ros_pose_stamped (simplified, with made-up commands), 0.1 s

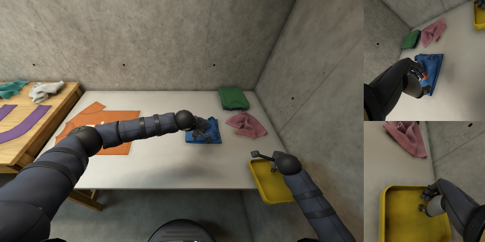R 404 -434 28, -11 -18 -98, 85 -53 0, 15, tips 15 32 125, 21 62 125, 4 62 125, -13 63 122, -28 65 109. L 530 -81 113, 6 6 -100, -71 71 0, 28, tips 15 -25 124, 21 -69 125, 4 -68 125, -12 -69 122, -28 -71 109. Base. Head 0 49. Camera 128 0 676, 66 0 -75, 0 -100 0
right_pose: {position: {x: 0.4042, y: -0.4341, z: 0.0281}, orientation: {x: 0.871, y: 0.480, z: -0.094, w: 0.050}}
right_gripper: {position: 0.0150}
right_thumb: {thumb_x: 0.0147, thumb_y: 0.0316, thumb_z: 0.1245}
right_index: {index_x: 0.0210, index_y: 0.0617, index_z: 0.1253}
right_middle: {middle_x: 0.0042, middle_y: 0.0615, middle_z: 0.1253}
right_ring: {ring_x: -0.0125, ring_y: 0.0627, ring_z: 0.1215}
right_little: {little_x: -0.0277, little_y: 0.0647, little_z: 0.1090}
left_pose: {position: {x: 0.5298, y: -0.0807, z: 0.1129}, orientation: {x: -0.383, y: 0.923, z: 0.016, w: 0.039}}
left_gripper: {position: 0.0282}
left_thumb: {thumb_x: 0.0149, thumb_y: -0.0252, thumb_z: 0.1241}
left_index: {index_x: 0.0209, index_y: -0.0686, index_z: 0.1251}
left_middle: {middle_x: 0.0035, middle_y: -0.0682, middle_z: 0.1248}
left_ring: {ring_x: -0.0123, ring_y: -0.0692, ring_z: 0.1215}
left_little: {little_x: -0.0276, little_y: -0.0709, little_z: 0.1091}
base: {forward: 0.0000, left: 0.0000, turn_left: 0.000}
head: {pan: -0.001, tilt: 0.850}

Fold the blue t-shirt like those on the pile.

right_pose: {position: {x: 0.4197, y: -0.4332, z: 0.0286}, orientation: {x: 0.871, y: 0.480, z: -0.093, w: 0.050}}
right_gripper: {position: 0.0147}
right_thumb: {thumb_x: 0.0152, thumb_y: 0.0316, thumb_z: 0.1237}
right_index: {index_x: 0.0209, index_y: 0.0613, index_z: 0.1254}
right_middle: {middle_x: 0.0042, middle_y: 0.0612, middle_z: 0.1248}
right_ring: {ring_x: -0.0125, ring_y: 0.0626, ring_z: 0.1216}
right_little: {little_x: -0.0276, little_y: 0.0650, little_z: 0.1091}
left_pose: {position: {x: 0.5299, y: -0.0808, z: 0.1131}, orientation: {x: -0.383, y: 0.923, z: 0.016, w: 0.039}}
left_gripper: {position: 0.0280}
left_thumb: {thumb_x: 0.0149, thumb_y: -0.0253, thumb_z: 0.1241}
left_index: {index_x: 0.0209, index_y: -0.0684, index_z: 0.1251}
left_middle: {middle_x: 0.0044, middle_y: -0.0684, middle_z: 0.1246}
left_ring: {ring_x: -0.0122, ring_y: -0.0693, ring_z: 0.1215}
left_little: {little_x: -0.0279, little_y: -0.0705, little_z: 0.1094}
base: {forward: 0.0002, left: 0.0000, turn_left: 0.000}
